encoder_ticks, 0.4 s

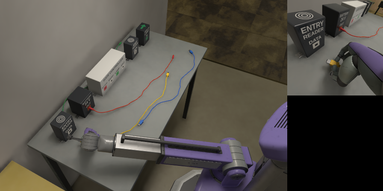R joints -29 103 178 -35 -87 107, 733 258 39, 37 23 -90, 33 -94 -10, 0, tips 17 35 104, 19 59 104, 7 33 70, -8 29 64, -17 31 56. Torso joints 426. Base. Camera 151 673 1156, 32 -57 -76, -87 -49 0
1716,3221,178,1648,1060,3260,0,17,35,104,19,59,104,7,33,70,-8,29,64,-17,31,56,426,0,0,2048

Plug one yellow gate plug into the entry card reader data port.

1732,3208,235,1624,979,3393,0,19,52,94,22,43,93,7,32,70,-8,29,64,-16,31,57,426,0,0,2048
